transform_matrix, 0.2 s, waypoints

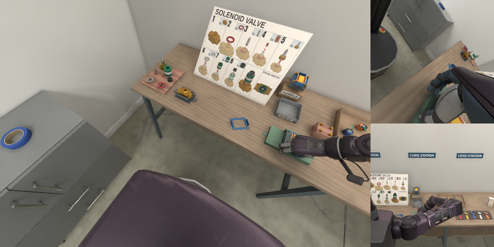R 447 -208 730, 15 1 -99, -18 98 -2, 35, tips 12 15 104, 20 63 106, 5 64 105, -8 34 55, -18 33 50. Base. Camera 107 33 1235, 42 26 -87, 53 -85 0
matrix: -0.972 -0.183 0.145 0.447 -0.184 0.983 0.007 -0.208 -0.144 -0.020 -0.989 0.730; gripper: 0.035; thumb: 0.012 0.015 0.104; index: 0.020 0.063 0.106; middle: 0.005 0.064 0.105; ring: -0.008 0.034 0.055; little: -0.018 0.033 0.050
base: 0.000 0.000 0.000

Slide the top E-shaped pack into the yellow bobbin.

matrix: -0.972 -0.184 0.147 0.455 -0.187 0.982 -0.010 -0.208 -0.143 -0.037 -0.989 0.731
